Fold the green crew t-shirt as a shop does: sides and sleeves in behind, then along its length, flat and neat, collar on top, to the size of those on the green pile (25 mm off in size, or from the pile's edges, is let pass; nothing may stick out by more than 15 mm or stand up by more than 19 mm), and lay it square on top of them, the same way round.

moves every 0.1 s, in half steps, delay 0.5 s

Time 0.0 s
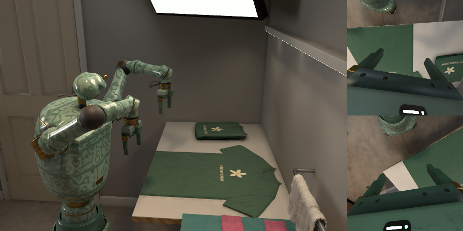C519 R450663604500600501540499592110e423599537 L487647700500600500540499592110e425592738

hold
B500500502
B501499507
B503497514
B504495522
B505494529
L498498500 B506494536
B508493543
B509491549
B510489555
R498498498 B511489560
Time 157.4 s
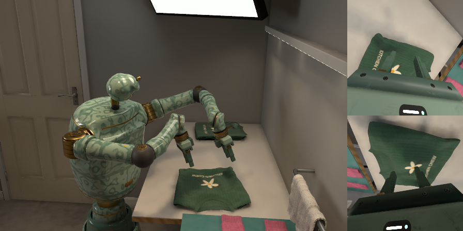C519 R518682600529596494474514596049e469642541 L569682614536593496526486404050e535620686

R499504490498494504500 L496504484498494504500
R498508480497486508500 L491508467495486511500
R499512470495480513500 L487512451494480517500
R501514466496476517500 L486514441494476519500
R500514464496474519500 L486514439492474521500
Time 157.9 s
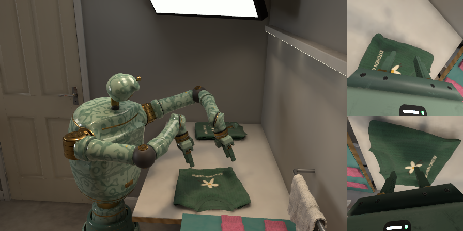C519 R518682600529596494474514596049e469642540 L570682614536593496526486404050e535620685

R500516462494472519500 L486514437492472521500
R498516462494472517500 L484514437492472521500
R498516462494474517500 L484516437492474521500
R500514462494474517500 L484516437490474521500
R500516464494472517500 L486516439492474519500
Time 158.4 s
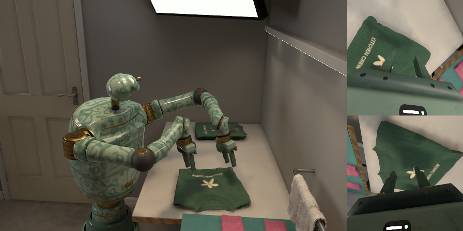C519 R519686592518598495455513588049e467645537 L567686601523597497545487412050e537620672

R499518466495472513500 L489516449493472515500
R499518468499470508500e493530491 L492518457497470510500e491508453
R499518470501468506500 L496518464498468504500
R499522472502466504500 L499520470502466502500
R499522472502466502500 L499522474504466502500
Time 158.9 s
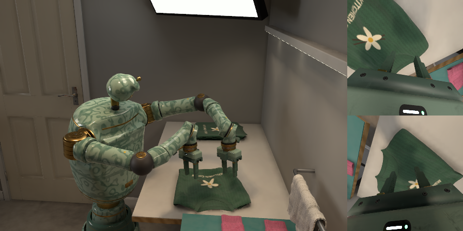C519 R519690583505600493435509575049e467647536 L563690586506600494566491425050e537623658

R499522474504466500500 L499522474502466500500
R499522474504466500500 L499520472502466500500
R499522474502466502500 L499520474504466500500
R499522472502466502500 L499522474504466500500
R499522472504466502500e483536496 L499522474502466500500
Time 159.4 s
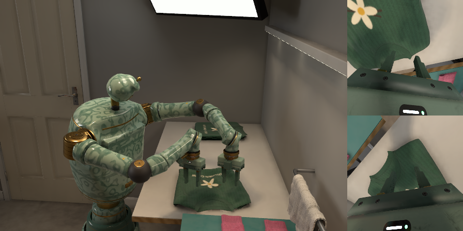C519 R519696574500600494413503550049e464656532 L562696575500600494587497450050e534627643

R499522474504466502500e484538498 L499522472502466502500e482534458
R499520474502466502500e486532497 L499518472502466502500e480538458
R500518478502472500500e490524497 L500518478502472500500e480534464
R498512484502482500500e492514499 L500510484502480500500e483522474
R497504494500490500500 L497506494e490514485
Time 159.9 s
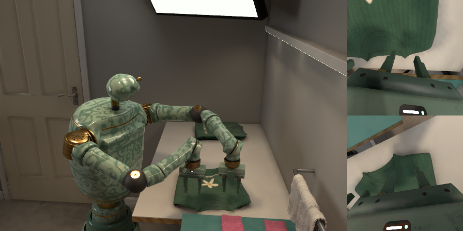C519 R519702567501600498402501520049e460665530 L562702568501600498598499480050e530632632

hold
R500498502
L500498500
hold
hold
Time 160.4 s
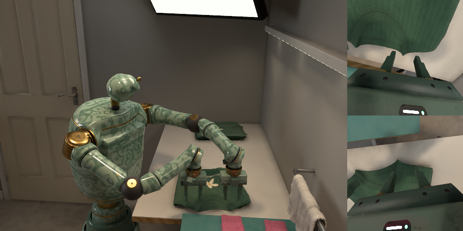C519 R519706562500600500400500499049e457670529 L562706562500600500600500501050e525639623

R502506500 L502506504
R508516499 L505514506
R512524497 L507522507
R512528497 L509528507
R508530497 L507532505
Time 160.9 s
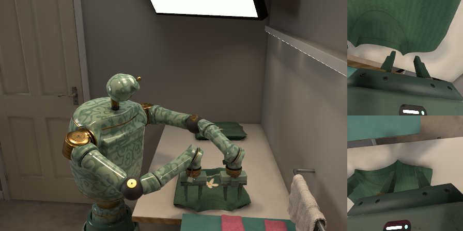C519 R519706562500600500400500498049e457670529 L563706562500600500600500501050e525640623

R506530499 L504530504
R502526500 L500524500
R500518500 L498518500
R498508500
R498502500 L500502502
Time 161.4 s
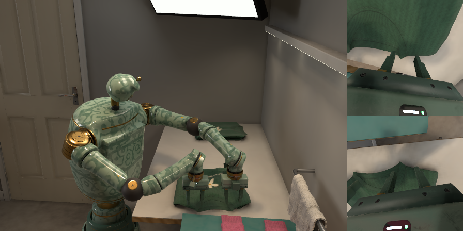C519 R522713561500600500400500498049e457674532 L565713564500600500600500501050e525644623

hold
hold
R500504500 L498504500
R500510500 L498510500
hold
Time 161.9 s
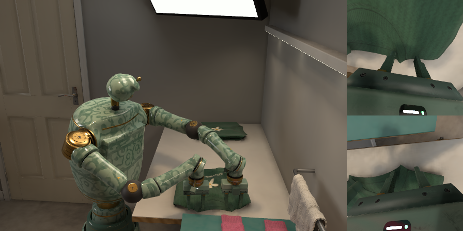C519 R522717561500600500400500498049e457677534 L565717564500600500600500501050e524647622

hold
R498498502
hold
L500500500
R500502500 L500502500
R500504500 L498504500
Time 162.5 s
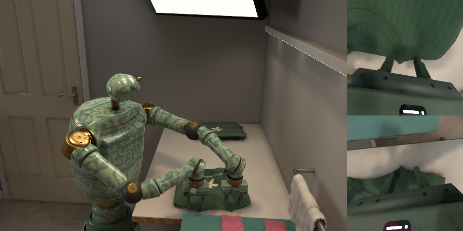C519 R522718561500600500400500498049e456677534 L565718564500600500600500501050e524648622

hold
hold
R498500500 L500502500
hold
hold
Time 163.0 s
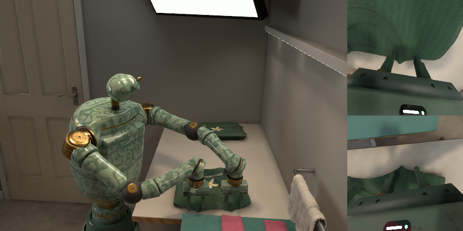C519 R522719561500600500400500498049e456678534 L565719564500600500600500501050e523648621

R500502500 L498504502
R500504500 L498506502
hold
hold
R502504500500500500493 L498506500500500500492
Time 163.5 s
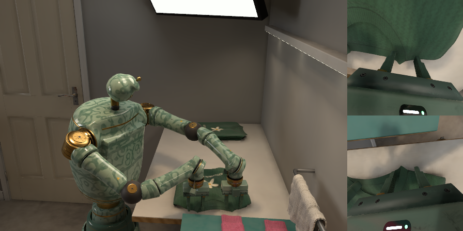C519 R522719561500600500400500498049e456678534 L565719564500600500600500501049e523648621

R502504500500500500490 L496506500500498500490
R502504500500500500492 L494506501500500502493
R504504500500500500490 L494504501500500502490
hold
R504504502500500500492 L496506500500500502492
R504504502 L494506501
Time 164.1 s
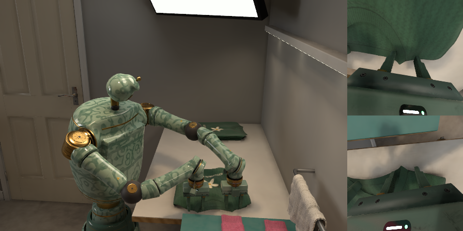C519 R522719561500600500400500498039e456678534 L565719564501600500600499502040e524648622

R504504500500500500495 L494506501500500502494
R504504500 L494506501
hold
hold
hold
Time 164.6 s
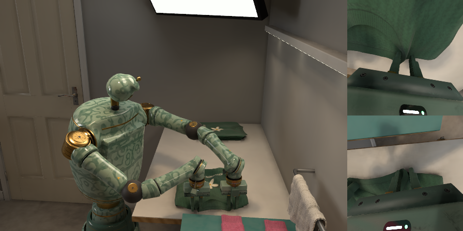C519 R523719561500600500400500498022e457677535 L564719564501600500600499502023e524648622

R502504500500500500495 L496506500500500502495
hold
hold
hold
R502504498498502498493 L496506500500502500493
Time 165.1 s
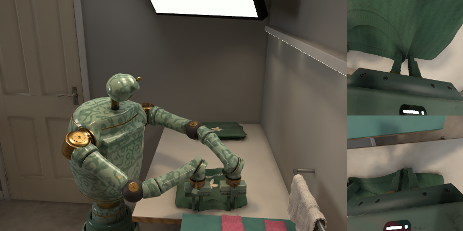C519 R524719561500600500400500498017e457677536 L563719564501600500600499502018e524647622

R504504498498502498493 L494506501500502500493
R504502500500500500500
hold
hold
L498506502498500502490
hold
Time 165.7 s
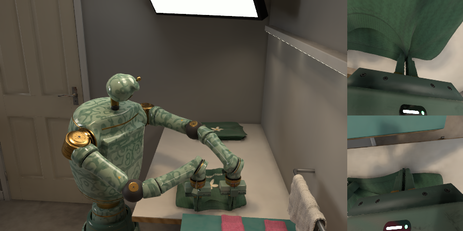C519 R524719561500600500400500498005e457677536 L563719564500600500600500502006e525647623

L498506500
L498506500
hold
hold
hold
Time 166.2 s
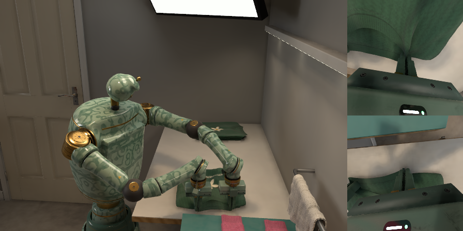C519 R525719561500600500400500498005e458677536 L562719564500600500600500501004e525647624

R500488500 L498492502
R500474500500500498500 L498476502500500502500
R498456502500500496500 L500458504500498504500
R497446506500500496500e505478491 L499446506
R499442508e510474495 L499442510500500504500
R499444512500500498500 L499442514
R499444512500500498500 L499444512500500504500e508462515
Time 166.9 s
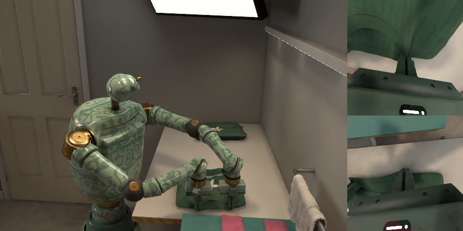C519 R525717561501600500400501498004e458676535 L562717564499600500600501501004e526645625

R499444512500500496500 L499444512e505462512
R497454510 L499454510500500502500e505476508
R499468508 L499468508500500502500e503488508
R500484504 L500484504
R498494502
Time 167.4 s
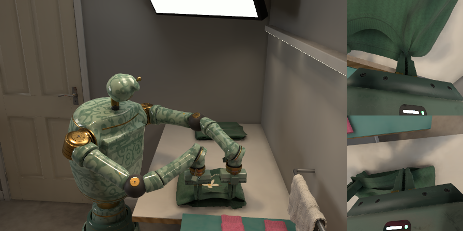C519 R525702563504600500400504498005e460668533 L562702567496600500600504502004e529636629

L498498500
hold
hold
hold
hold
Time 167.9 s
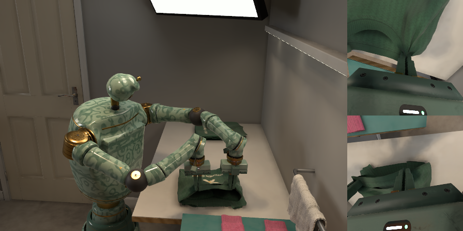C519 R525695565505600500400505498005e462663532 L562695568495600500600505502004e529633630

R499482508502500496500 L499482508500500496500
R500464518501500492500 L500464518501500494500
R499446526501500488500 L499446528501500490500
R497438532501500486500 L499438532501500488500
R497434532500500484500 L499434534501500488500
R499434534500500484500e508468503 L499434534501500488500
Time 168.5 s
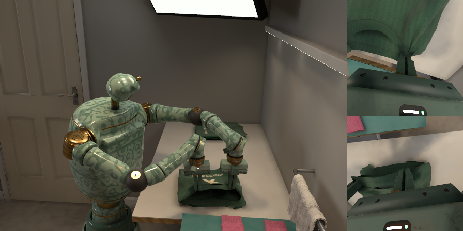C519 R525694565506600500400506498005e462663532 L562694568496600500600504502004e530631632

R499434534500500484500e511468505 L499432534501500486500
R497434534501500486500e511464507 L500432536501500486500
R498436536501500486500 L500436538501500488500
R498436540503500488500 L498436542503500490500
R499440546505500489500 L499440546505500489500
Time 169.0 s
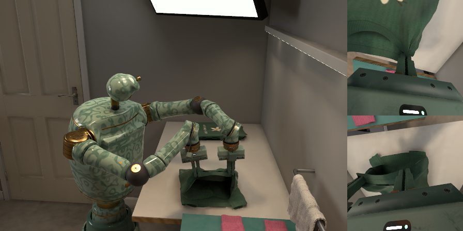C519 R524678573519598500402519498004e463654531 L562678576507600500600493502004e532619643

R499442546505500489500 L501440548505500489500e486456540
R499442546505500489500 L499442548505500489500
R497442549505500487500 L499440548505500489500
R497444549505500489500e511468531 L499442548505500489500
R499446550505500489500 L499444550505500489500
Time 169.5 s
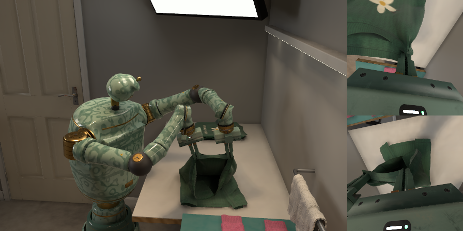C519 R524661584531595502405531499004e466643534 L562661587518598501598482501004e531608655

R500450556503500490500 L499450554505500489500
R498454559503500490500e503452530 L500452558505500491500
R496456561503500492500 L498454562505500491500
R498456557503502492500 L498458559505500491500
R497464549503500494500e499464530 L499466548503500494500
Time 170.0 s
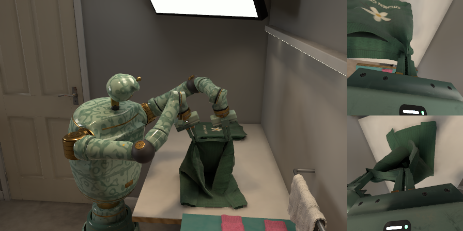C519 R524646596540591506408540501004e469634541 L562646600527596505596473500004e527598666

R497474534504500496500e496466519 L499474534502500496500
R500486516e494480505 L500486518502500496500
R498496504502500498500 L498494504
hold
hold
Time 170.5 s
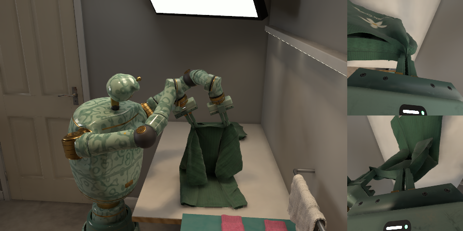C519 R524635612547588508412547502004e470622551 L561635615534594508594466499004e523594678

hold
hold
hold
B497504500
B493512500
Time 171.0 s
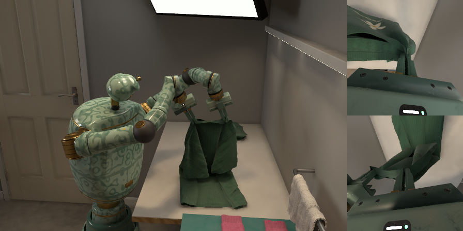C519 R524634614548587509412548503004e469620551 L561634617536593508593464498004e522593680

R499498506 B488520500
B483528500
B480533500
B479535499
B479534499
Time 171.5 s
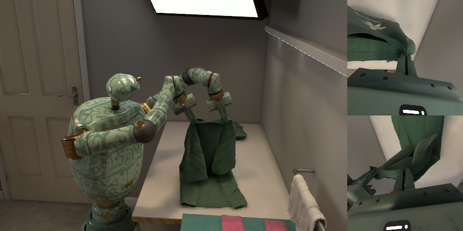C519 R524634615548587509412548503004e469620554 L561634618536593509593464498004e522593683

B480531500
B484525500
B489518500
B495509500
hold
